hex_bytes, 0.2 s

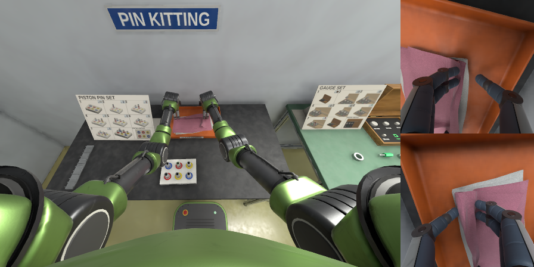R 37 759 647, 0 100 0, 5 0 -100, 29, tips 0 -24 146, 12 22 147, -12 22 147. L -169 759 644, 0 100 0, -12 0 99, 28, tips 0 24 146, 12 -22 147, -12 -22 146. Base. Head 0 57. Camera 1655, 0 84 54, 100 0 0

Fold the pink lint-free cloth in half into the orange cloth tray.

7FA7F0765800800800C588008008008008008008008008007F980F768800800800C54800800800800800800800800800800800800800800
